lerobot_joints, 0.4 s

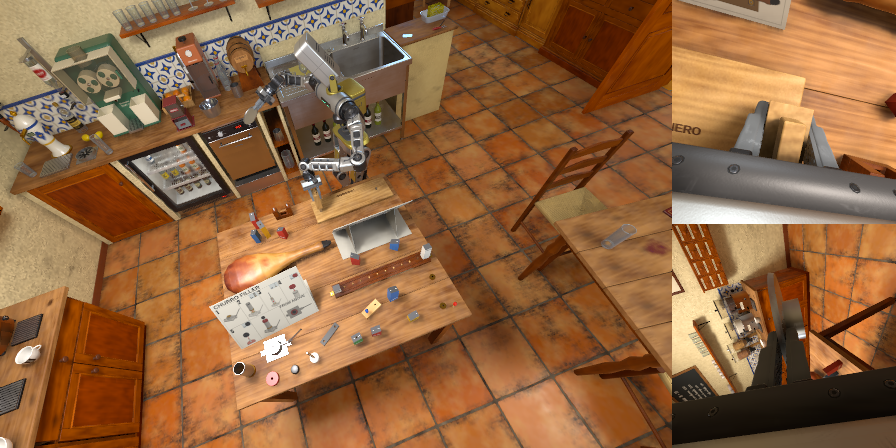R joints 68 66 -41 135 -130 86 146, 475 -259 417, 88 0 -47, -47 0 -88, 7. L joints 65 62 -70 103 -125 101 116, 449 394 164, 9 42 -90, 98 -19 1, 34. Torso joints 483. Base. Camera 708 1407 1421, -17 -52 -83, -85 50 -14
{"right_j1.pos": 68.2, "right_j2.pos": 65.9, "right_j3.pos": -40.6, "right_j4.pos": 134.5, "right_j5.pos": -130.2, "right_j6.pos": 85.7, "right_j7.pos": 146.2, "right_grip.pos": 6, "left_j1.pos": 65.0, "left_j2.pos": 61.7, "left_j3.pos": -70.3, "left_j4.pos": 103.3, "left_j5.pos": -124.6, "left_j6.pos": 101.4, "left_j7.pos": 116.1, "left_grip.pos": 31, "t1.pos": 483.4, "forward.pos": 0.0, "left.pos": 0.0, "turn_left.pos": 0.0}

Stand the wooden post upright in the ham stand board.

{"right_j1.pos": 68.0, "right_j2.pos": 66.1, "right_j3.pos": -40.5, "right_j4.pos": 134.8, "right_j5.pos": -130.5, "right_j6.pos": 85.5, "right_j7.pos": 146.5, "right_grip.pos": 0, "left_j1.pos": 63.1, "left_j2.pos": 61.2, "left_j3.pos": -71.2, "left_j4.pos": 102.3, "left_j5.pos": -126.1, "left_j6.pos": 99.4, "left_j7.pos": 116.6, "left_grip.pos": 21, "t1.pos": 483.6, "forward.pos": -0.1, "left.pos": 0.0, "turn_left.pos": 0.0}
